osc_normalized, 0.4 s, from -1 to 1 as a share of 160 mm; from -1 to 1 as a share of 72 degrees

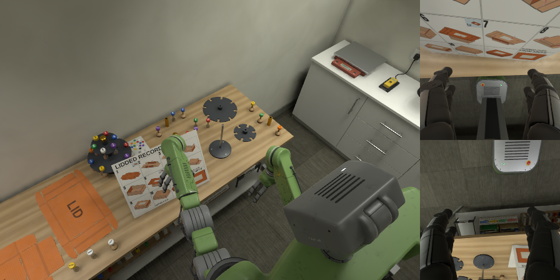R 374 -266 187, 0 0 -100, 0 100 0, 126, tips 18 -74 147, 18 74 147, -18 74 147, -18 -74 147. L 634 39 187, 0 0 -100, 0 -100 0, 126, tips 18 74 147, 18 -74 147, -18 -74 147, -18 74 147. Base. Camera 37 324 1324, 49 -37 -79, -57 -82 4

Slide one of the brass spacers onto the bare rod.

[-0.001, -0.001, 0.010, 0.000, 0.000, 0.000, -0.77, 0.000, 0.075, 0.000, 0.000, -0.069, 0.000, 0.000, -0.069, 0.000, 0.000, 0.069, 0.000, -0.027, -0.014, 0.001, -0.009, -0.011, 0.063, -0.76, 0.000, -0.077, 0.000, 0.000, 0.077, 0.000, 0.000, 0.077, 0.000, 0.000, -0.077, 0.000, 0.000, 0.000, 0.000]
